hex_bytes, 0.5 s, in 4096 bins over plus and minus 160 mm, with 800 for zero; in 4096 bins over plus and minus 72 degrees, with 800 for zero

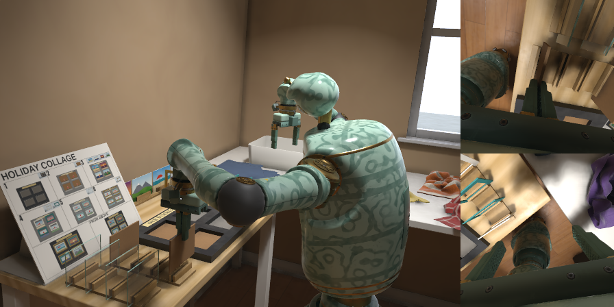R 235 369 1693, 1 100 0, 76 0 65, 110. L -95 486 1061, 0 100 0, -91 0 41, 3. Base. Camera 605, 1 24 97, 100 -6 0

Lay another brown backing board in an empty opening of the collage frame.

80080080080080080000025D89E7C38E17D07F7FFF800800800
